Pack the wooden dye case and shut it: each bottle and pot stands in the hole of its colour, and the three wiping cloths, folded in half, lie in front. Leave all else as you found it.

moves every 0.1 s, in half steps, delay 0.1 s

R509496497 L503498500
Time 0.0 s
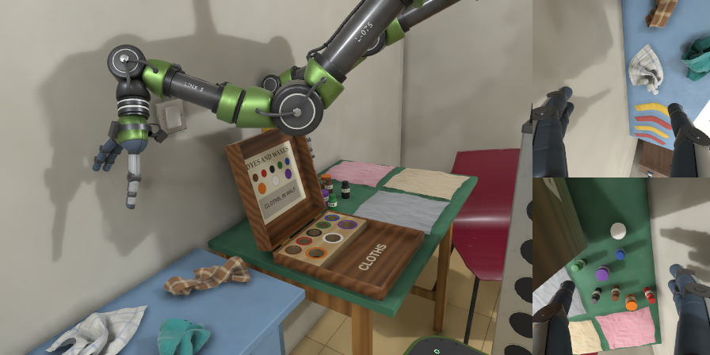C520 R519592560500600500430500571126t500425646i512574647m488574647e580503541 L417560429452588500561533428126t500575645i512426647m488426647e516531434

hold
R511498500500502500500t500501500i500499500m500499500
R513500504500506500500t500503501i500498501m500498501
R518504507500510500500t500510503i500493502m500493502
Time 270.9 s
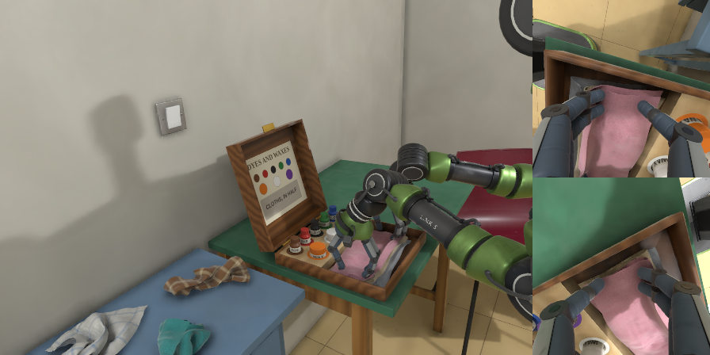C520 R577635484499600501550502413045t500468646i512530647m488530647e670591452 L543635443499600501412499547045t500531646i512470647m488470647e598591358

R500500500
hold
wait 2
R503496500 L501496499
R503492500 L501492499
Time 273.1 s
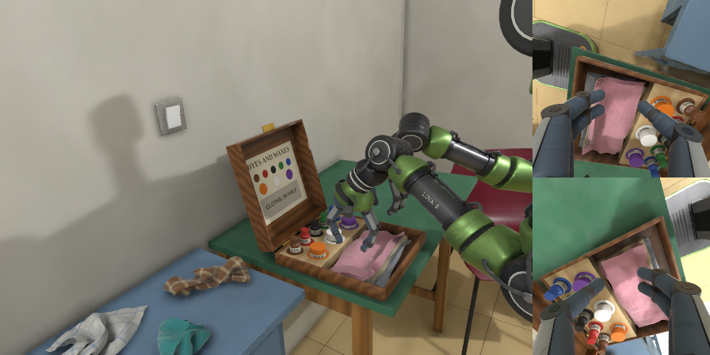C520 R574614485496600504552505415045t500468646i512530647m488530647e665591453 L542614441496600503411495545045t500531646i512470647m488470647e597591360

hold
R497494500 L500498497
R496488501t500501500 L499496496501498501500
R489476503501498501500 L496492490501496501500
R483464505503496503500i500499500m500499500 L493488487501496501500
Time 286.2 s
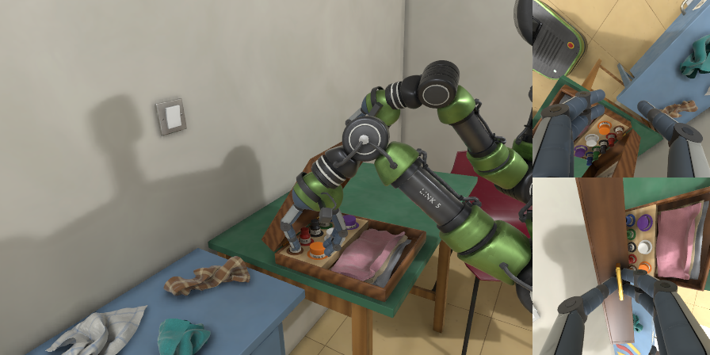C520 R553566469455582536564557449001t500489645i512507647m488507646e651590451 L515593405487598512401487504045t500531646i512470647m488470647e601591363

R537526472510500513500
R537528472511500511500t500510496i500488494
R537528472510498510500
R536530474508498511500
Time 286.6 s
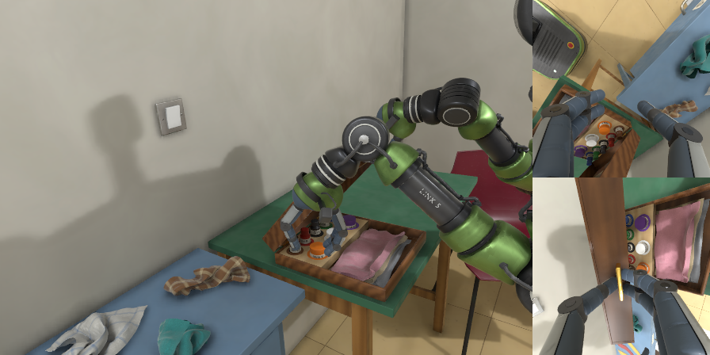C520 R559571465450576540560565453001t500489645i512507647m488507646e664591454 L515593405487598512401487504045t500531646i512470647m488470647e601591363

R534530475508500511500
R534532475508500511500
R534534475508500511500
R533534476508500511500
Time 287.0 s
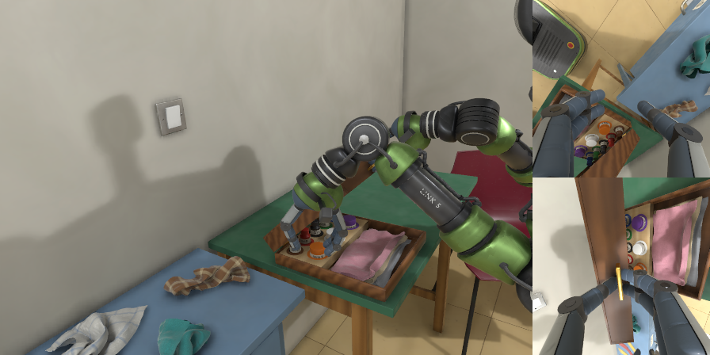C520 R564577461444571544556571456001t500489645i512507646m488507646e675590459 L515593405487598512401487504045t500531646i512470647m488470647e601591363

R531534478508500511500
R531536478510500510500
R531538478510500510500
R530540476510502510500
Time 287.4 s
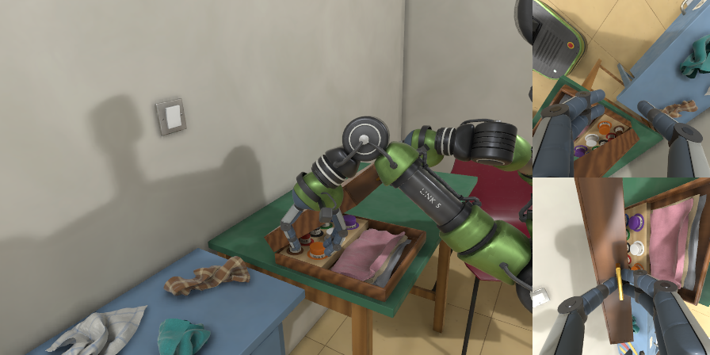C520 R568583457440564547551577461001t500489645i512507646m488507646e682588465 L515593405487598512401487504045t500531646i512470647m488470647e601591363

R529538478510502513500
R527540479510500513500
R526540481508500511500
R526542481508500511500
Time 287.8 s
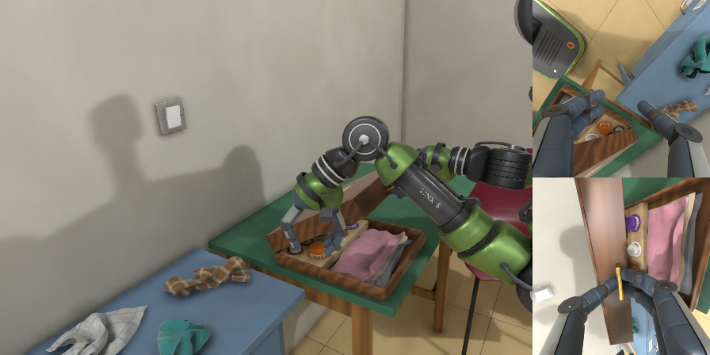C520 R572590454435557551545582465001t500489645i512507646m488507646e685587470 L515593405487598512401487504045t500531646i512470647m488470647e601591363

R524542482508502511500 L501498499
R524544482508502511500
R523544483510500510500
R523546483510500510500
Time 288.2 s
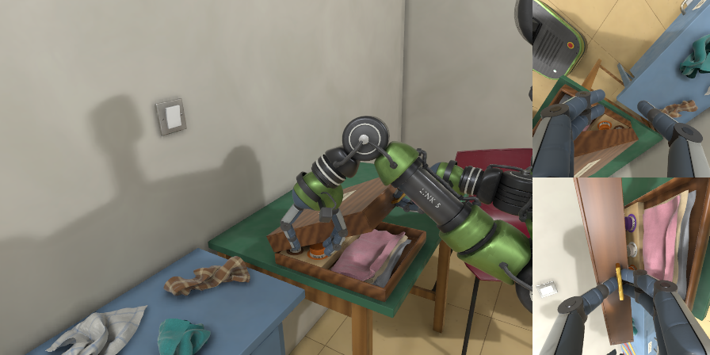C520 R576597451432550554539587469001t500489645i512507646m488507646e685586474 L515593405487598512401487504045t500531646i512470647m488470647e601591363

R521546485510500510500
R521546485508502511500
R520548486508502511500
R519548488508502511500
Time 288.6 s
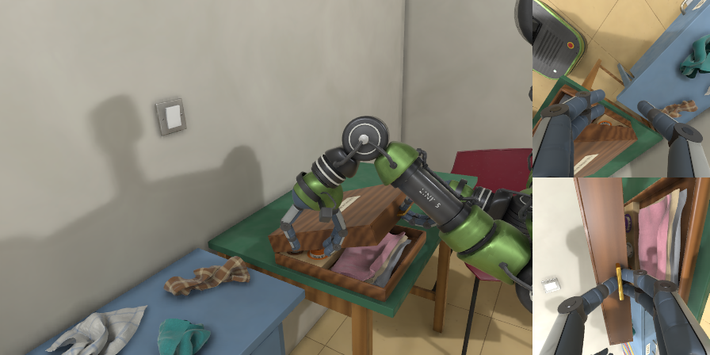C520 R578605449429542556533591474001t500489645i512507646m488507646e683586475 L515593405487598512401487504045t500531646i512470647m488470647e601591363

R519548488508500511500
R516548488510500510500
R514550489510502510500
R513548490508502511500
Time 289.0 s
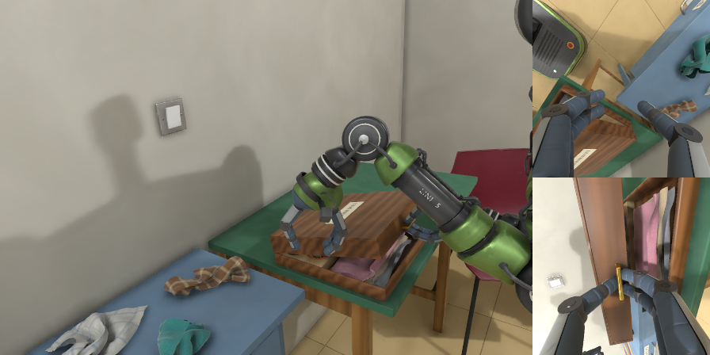C520 R581614448426534558527594479001t500489645i512507646m488507646e680587475 L515593405487598512401487504045t500531646i512470647m488470647e601591363

R513550490508502511500
R511550492508500511500
R510548493508502509500
R510546493508502509500
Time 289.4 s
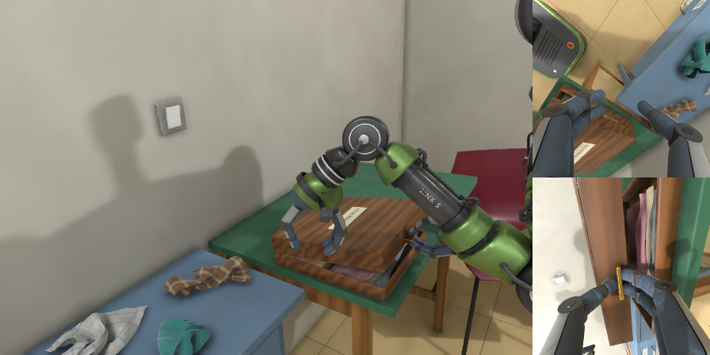C520 R582622447424526559520597484001t500489645i512507646m488507646e677588472 L515593405487598512401487504045t500531646i512470647m488470647e601591363

R509540494507502507500
R507536496506500509500
R506528497504500507500
R506522497504502504500
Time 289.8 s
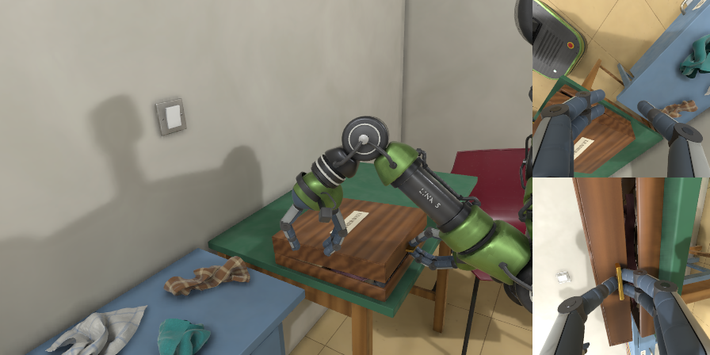C520 R583628446422520560516598488001t500489645i512507646m488507646e674589468 L515593405487598512401487504045t500531646i512470647m488470647e601591363

R506516497503502503500
R504510499
R504506499
hold
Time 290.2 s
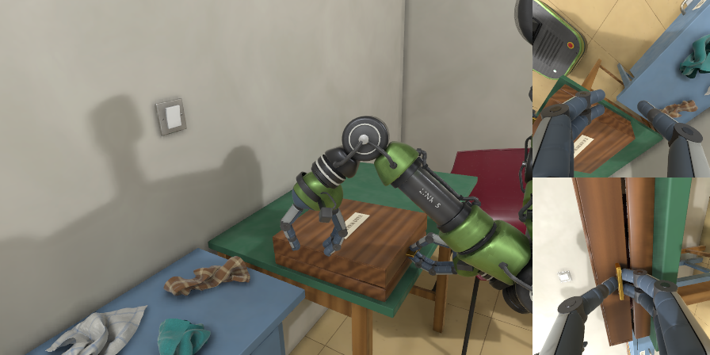C520 R583631446422518560514598489001t500489645i512507646m488507646e673590467 L515593405487598512401487504045t500531646i512470647m488470647e601591363

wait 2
R504500499
R504502499501502501500
R504504499
R504504499
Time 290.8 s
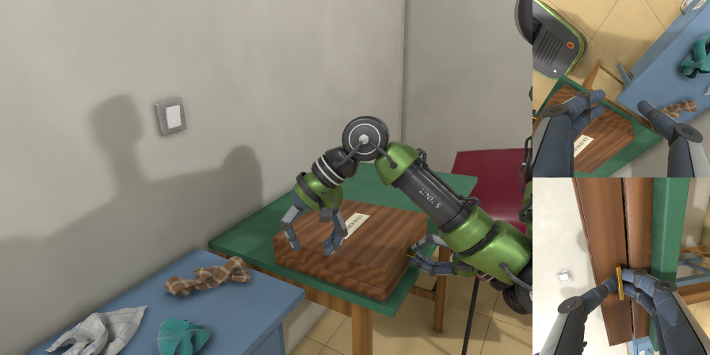C520 R583631446422517560514598490001t500489645i512507646m488507646e672590466 L515593405487598512401487504045t500531646i512470647m488470647e601591363

R504504499501502501500
R504504499
hold
hold
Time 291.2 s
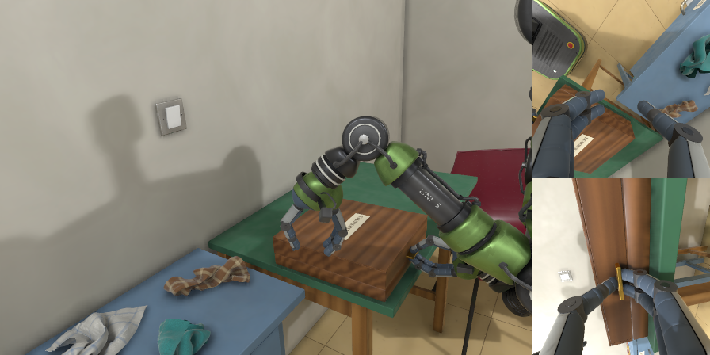C520 R583632446422516561513599490001t500488645i512507646m488507646e672590465 L515593405487598512401487504045t500531646i512470647m488470647e601591363

hold
Rt500505498i500494497m500495498
Rt500501500i500500501m500501500
Rt500499500i500502500m500502500
Rt500498500i500503500m500503500
Rt500497499i500504499m500504500
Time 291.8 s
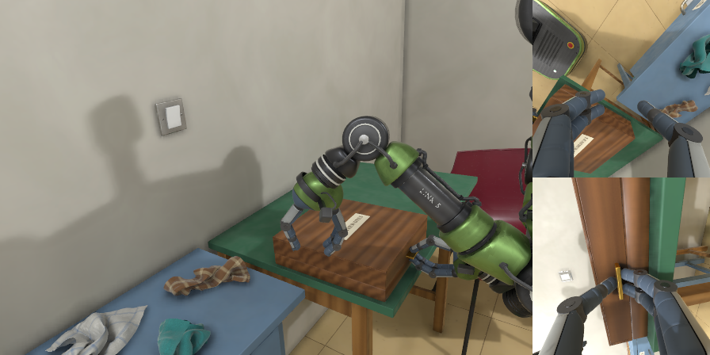C520 R583632446422516561513599490005t500486646i512508647m488509646e672590465 L515593405487598512401487504045t500531646i512470647m488470647e601591363

R500502500t500493500i500509500m500509500
Rt500493500i500509500
R500500500t500497500
hold
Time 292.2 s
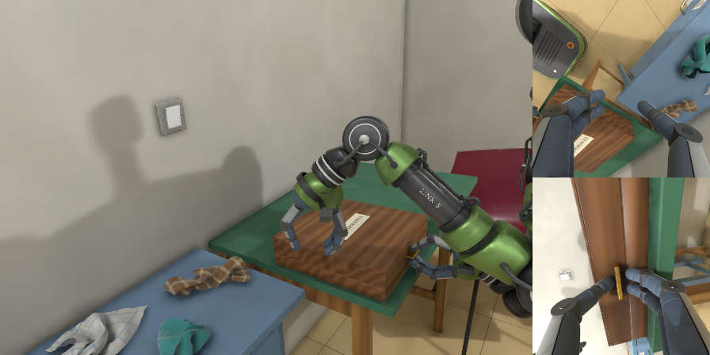C520 R583632446423516561513599490019t500480645i512517647m488516646e671590465 L515593405487598512401487504045t500531646i512470647m488470647e601591363

Rt500501500
Rm500501500
R504498499
R507498496t500499500i500502500m500502500
R510496493
R513494490t500497500i500503500m500503500
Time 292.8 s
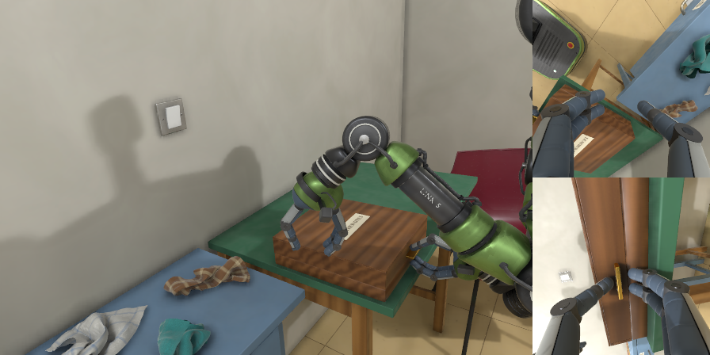C520 R584632445423516561513599490021t500480645i512519647m488518646e671590465 L515593405487598512401487504045t500531646i512470647m488470647e601591363

R517492486
R523490483t500496500i500503500m500504500
R527488479
R527482479497500497500t500496500i500504500m500504500
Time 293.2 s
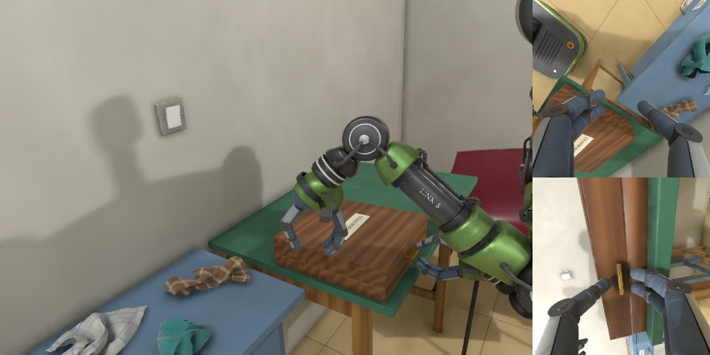C520 R586631443423516561513599490027t500477645i512522647m488522646e671590467 L515593405487598512401487504045t500531646i512470647m488470647e601591363

R524478479494500494500i500503500
R520468483492500489500t500496500i500505500m500504500
R516460488488500484500
R510452493482500479500t500495500i500505500m500505500
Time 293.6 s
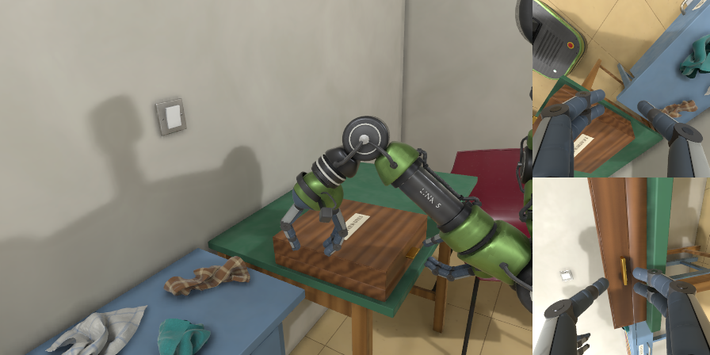C520 R590627440423522560517598487035t500473645i512526647m488525646e671589471 L515593405487598512401487504045t500531646i512470647m488470647e601591363

R507448496479500476500
R506444497479500473500t500495500i500505500m500506500
R504442499481500474500
R501438499481500474500t500495500i500506500m500506500
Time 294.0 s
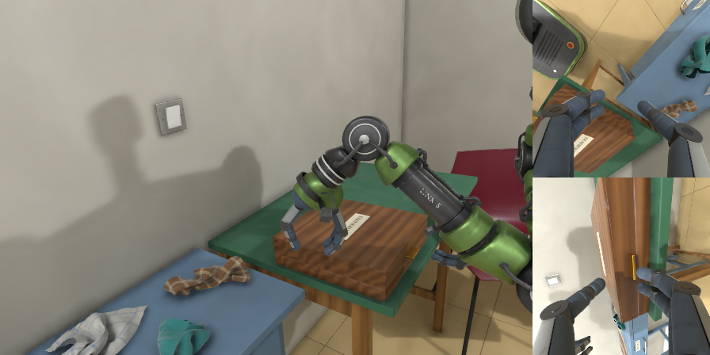C520 R592618439428540557531592475045t500468645i512531647m488531646e674587477 L515593405487598512401487504045t500531646i512470647m488470647e601591363

R499436499481500477500i500504500m500504500
R499434499482500479500t500494500i500506500m500505500
R499432499483500480500t500496500i500504500
R497430497483500480500t500495500i500505500m500505500
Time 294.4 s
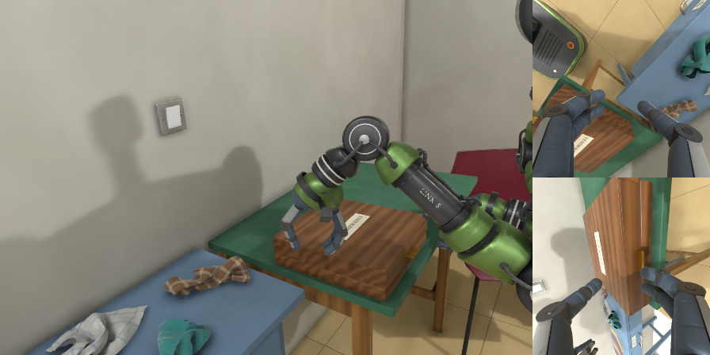C520 R591608439435556551544583465056t500463645i512536647m488536646e677586480 L515593405487598512401487504045t500531646i512470647m488470647e601591363

R496430499485500479500m500504500
R496434499483500480500t500495500i500505500m500505500
R496440499486500483500
R497450500489500486500t500497500m500503500
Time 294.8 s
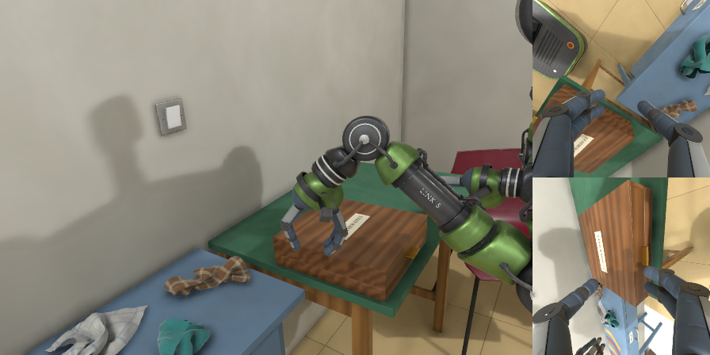C520 R591597438443569545554573457065t500458645i512541647m488541646e677587477 L515593405487598512401487504045t500531646i512470647m488470647e601591363

R499464499493500490500
R500478500494500494500i500501500
hold
hold
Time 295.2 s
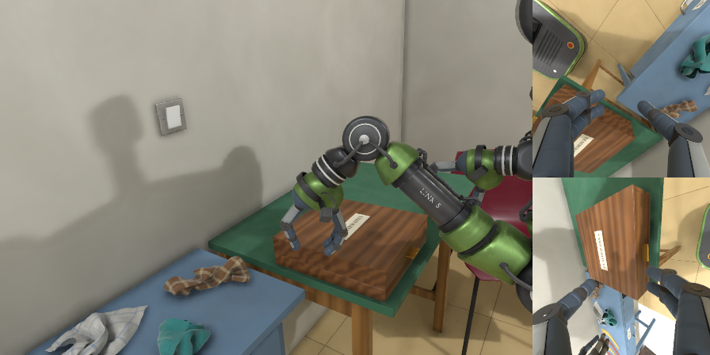C520 R590591438447574542558567454069t500456645i512542647m488542646e677588474 L515593405487598512401487504045t500531646i512470647m488470647e601591363

R501498499
hold
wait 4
R500502500
hold
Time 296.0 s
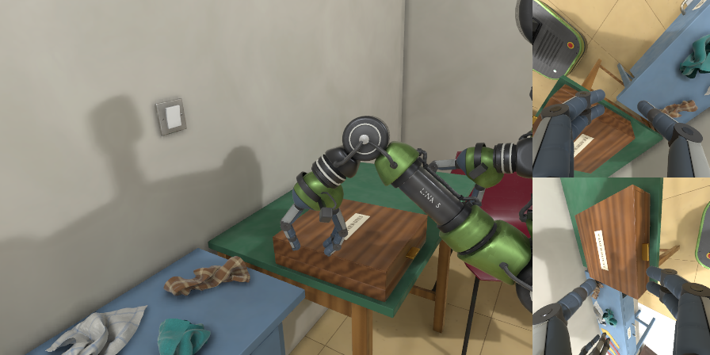C520 R590591438447574541558567454069t500456645i512543647m488542646e677588474 L515593405487598512401487504045t500531646i512470647m488470647e601591363

hold
hold
R501498499
hold
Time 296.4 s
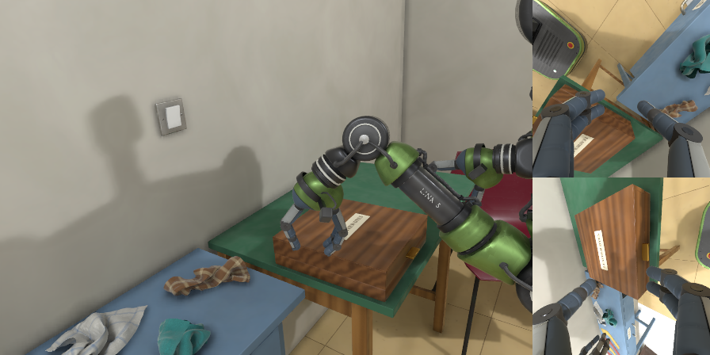C520 R590591438447574542558567454069t500456645i512543647m488542646e677588474 L515593405487598512401487504045t500531646i512470647m488470647e601591363

hold
hold
hold
hold
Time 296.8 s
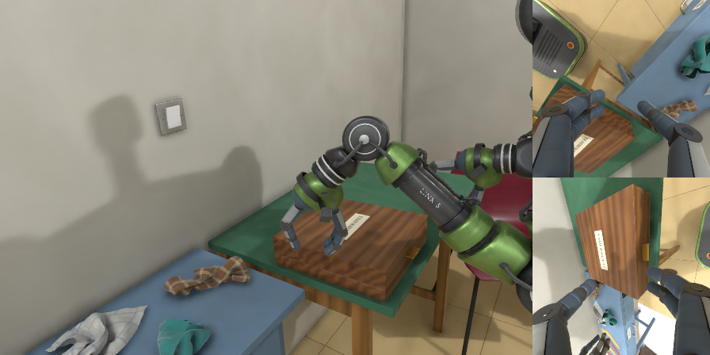C520 R590591438447574542558567454069t500456645i512543647m488542646e677588474 L515593405487598512401487504045t500531646i512470647m488470647e601591363

done
